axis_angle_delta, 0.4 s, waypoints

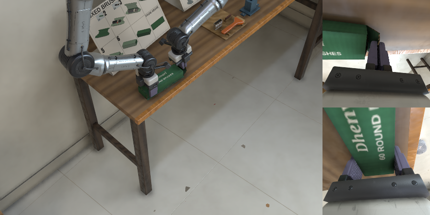R 58 -68 25, 0 1 -100, 100 5 1, 62. L 49 129 47, -1 16 -99, -6 99 16, 3. Base. Camera 1086 -693 1378, -52 35 -78, 59 81 -3

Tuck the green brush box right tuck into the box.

right position: 0.0 -0.1 -0.1; rotation: -1.00 0.08 0.03 1.1; gripper: 5.2
left position: -0.2 2.9 0.7; rotation: -0.97 -0.01 0.22 38.1; gripper: 3.2
base: 0.0 0.0 0.0
